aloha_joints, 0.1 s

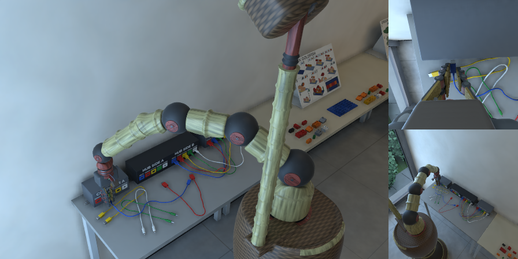R joints -36 60 22 51 -1 45 30, 645 442 52, 1 0 -100, 10 -99 0, 15. Torso joints 344. Base. Camera -592 879 1423, 65 -46 -61, -57 -82 3
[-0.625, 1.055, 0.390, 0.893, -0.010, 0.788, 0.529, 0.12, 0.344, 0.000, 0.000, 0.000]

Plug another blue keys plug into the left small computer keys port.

[-0.624, 1.062, 0.386, 0.887, -0.010, 0.793, 0.527, 0.07, 0.344, 0.000, 0.000, 0.001]
